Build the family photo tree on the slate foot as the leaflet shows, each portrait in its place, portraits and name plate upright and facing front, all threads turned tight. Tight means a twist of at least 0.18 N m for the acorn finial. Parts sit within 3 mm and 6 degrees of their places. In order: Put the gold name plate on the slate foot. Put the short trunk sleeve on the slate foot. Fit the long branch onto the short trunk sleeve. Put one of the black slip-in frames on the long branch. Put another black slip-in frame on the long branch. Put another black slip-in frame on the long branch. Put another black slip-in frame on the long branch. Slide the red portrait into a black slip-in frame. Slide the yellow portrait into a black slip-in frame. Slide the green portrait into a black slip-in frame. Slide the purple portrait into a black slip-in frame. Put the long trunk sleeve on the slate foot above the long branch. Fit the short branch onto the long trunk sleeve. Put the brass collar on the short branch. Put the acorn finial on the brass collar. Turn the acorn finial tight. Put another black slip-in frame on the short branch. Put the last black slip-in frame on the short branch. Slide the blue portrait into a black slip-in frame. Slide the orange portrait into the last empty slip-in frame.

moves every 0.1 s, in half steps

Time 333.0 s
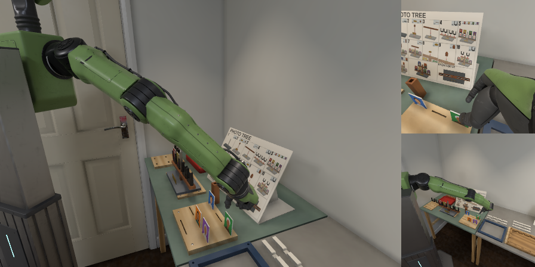C517 R523605402467585541590515540013t515527624i515567626m507544574r490540566e464516383

hold
hold
hold
R498516504498502496500
R494534508496504492500
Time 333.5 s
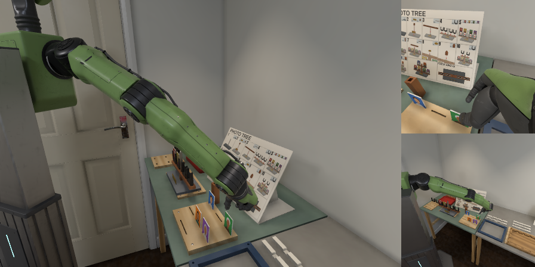C517 R523607402468586541590515540013t515527624i515567626m507544574r490540566e464516383

R489546512492506490500
R489550514490506490500
R491544514490506490500
R491536512492504492500
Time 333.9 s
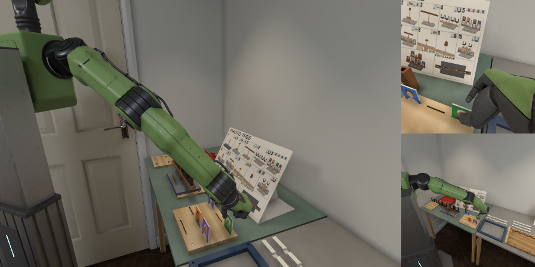C517 R521618405477590536593510535013t515527624i515567626m507544574r490540566e461521382

R494524508494502494500
R496516506496502496500
hold
hold
